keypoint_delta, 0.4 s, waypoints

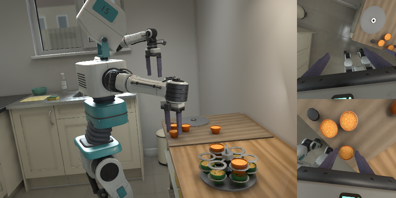R 96 469 1276, 0 100 0, 67 0 -74, 64. L 21 207 1646, 0 100 0, 47 0 -88, 128. Base. Camera 1373, -2 22 98, 100 8 0

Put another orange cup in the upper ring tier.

R500499499511500490490500511 L500500500 B500500500
